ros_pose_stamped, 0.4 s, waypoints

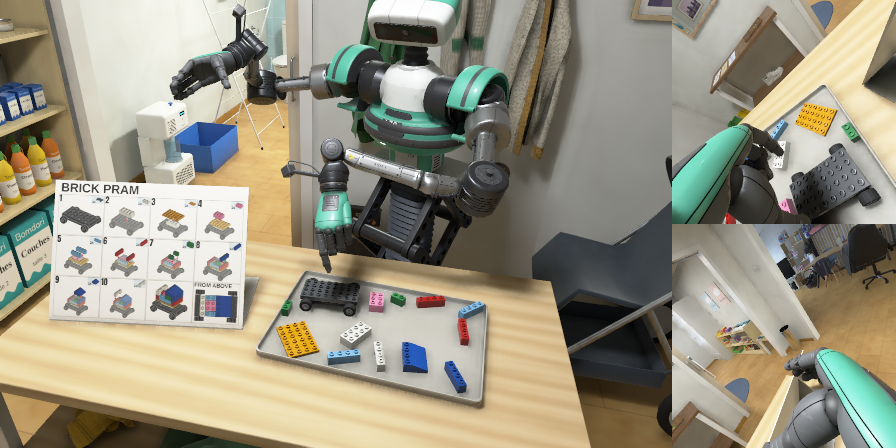R 569 -209 436, 65 68 -34, 71 -70 -3, 96, tips 15 -12 123, 21 106 124, 4 106 125, -13 107 122, -28 104 102. L 527 160 129, -9 12 -99, -82 -57 1, 51, tips 15 -1 124, 15 -92 126, 6 -44 74, -10 -40 66, -21 -39 60. Camera 1230 801 732, -65 -58 -48, -67 74 2
right_pose: {position: {x: 0.5689, y: -0.2091, z: 0.4364}, orientation: {x: -0.759, y: -0.308, z: -0.523, w: 0.234}}
right_gripper: {position: 0.0960}
right_thumb: {thumb_x: 0.0150, thumb_y: -0.0120, thumb_z: 0.1231}
right_index: {index_x: 0.0211, index_y: 0.1056, index_z: 0.1242}
right_middle: {middle_x: 0.0040, middle_y: 0.1063, middle_z: 0.1253}
right_ring: {ring_x: -0.0125, ring_y: 0.1067, ring_z: 0.1216}
right_little: {little_x: -0.0281, little_y: 0.1044, little_z: 0.1022}
left_pose: {position: {x: 0.5274, y: 0.1598, z: 0.1289}, orientation: {x: -0.883, y: 0.464, z: 0.069, w: 0.030}}
left_gripper: {position: 0.0513}
left_thumb: {thumb_x: 0.0152, thumb_y: -0.0015, thumb_z: 0.1243}
left_index: {index_x: 0.0150, index_y: -0.0918, index_z: 0.1256}
left_middle: {middle_x: 0.0061, middle_y: -0.0438, middle_z: 0.0745}
left_ring: {ring_x: -0.0097, ring_y: -0.0397, ring_z: 0.0664}
left_little: {little_x: -0.0214, little_y: -0.0392, little_z: 0.0600}

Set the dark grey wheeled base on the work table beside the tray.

right_pose: {position: {x: 0.5688, y: -0.2090, z: 0.4366}, orientation: {x: -0.760, y: -0.308, z: -0.523, w: 0.234}}
left_pose: {position: {x: 0.5290, y: 0.1615, z: 0.0373}, orientation: {x: -0.872, y: 0.474, z: 0.108, w: 0.059}}
left_gripper: {position: 0.0515}
left_thumb: {thumb_x: 0.0153, thumb_y: -0.0014, thumb_z: 0.1249}
left_index: {index_x: 0.0151, index_y: -0.0919, index_z: 0.1256}
left_middle: {middle_x: 0.0061, middle_y: -0.0438, middle_z: 0.0748}
left_ring: {ring_x: -0.0098, ring_y: -0.0399, ring_z: 0.0662}
left_little: {little_x: -0.0212, little_y: -0.0396, little_z: 0.0597}
